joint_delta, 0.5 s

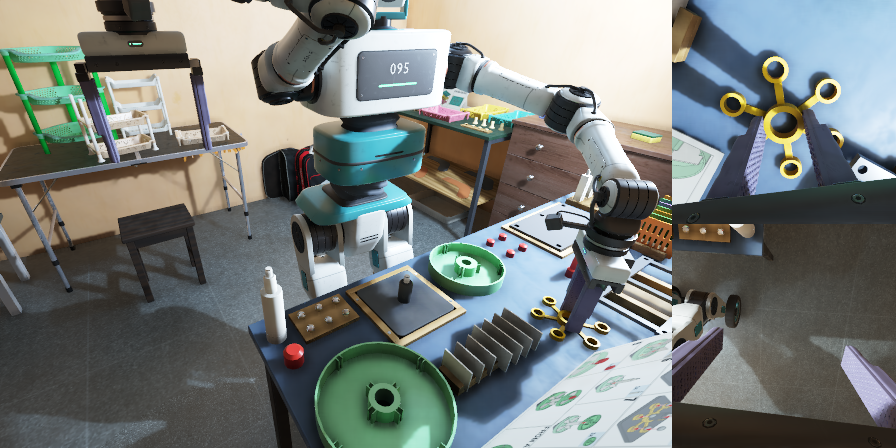R joints 113 -5 67 122 57 98 57, 183 -487 341, 0 0 -100, 0 -100 0, 128. L joints 77 21 -95 61 -96 76 -95, 569 156 17, 0 1 -100, -69 73 0, 41. Torso joints 394. Base. Camera 802 -481 517, -77 39 -50, 45 89 0

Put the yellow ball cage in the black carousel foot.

R499500501501501499500500 L547512496597520534637491 B500500500
